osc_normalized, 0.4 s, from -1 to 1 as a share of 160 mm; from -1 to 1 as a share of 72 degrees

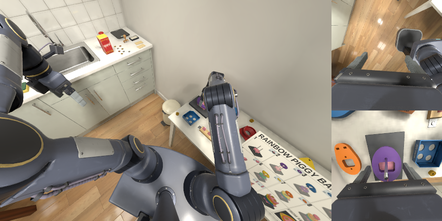R 612 -62 81, 0 0 -100, -89 46 0, 93. L 150 470 411, 0 0 -100, 0 -100 0, 110. Base. Camera 37 27 750, 49 19 -85, 37 -93 0

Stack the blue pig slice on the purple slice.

[0.014, -0.100, 0.081, 0.001, -0.004, 0.094, -0.88, 0.001, 0.003, -0.001, 0.000, 0.000, 0.000, -1.00, 0.000, 0.000, 0.000]
